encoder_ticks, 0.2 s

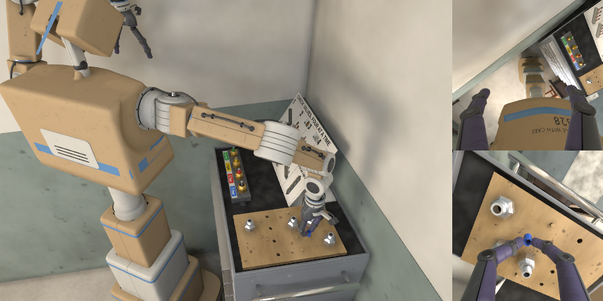R joints 73 98 -118 80 -46 9 -75, 127 -671 60, 0 0 -100, -87 50 0, 10, tips 0 -14 146, 0 13 146. L joints 167 -5 -128 87 -42 79 -80, 296 60 535, 0 0 -100, 0 -100 0, 126, tips 0 75 146, 0 -74 147. Torso joints 753. Base. Camera -552 -729 941, 69 36 -63, 42 -91 -6
2878,3161,708,2958,1526,2153,1200,10,0,-14,146,0,13,146,3948,1996,594,3033,1567,2947,1140,126,0,75,146,0,-74,147,753,0,0,2048

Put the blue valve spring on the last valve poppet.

2882,3173,730,2966,1498,2149,1191,0,0,-7,143,0,3,142,3948,1995,594,3032,1567,2947,1140,126,0,75,146,0,-74,147,753,0,0,2048
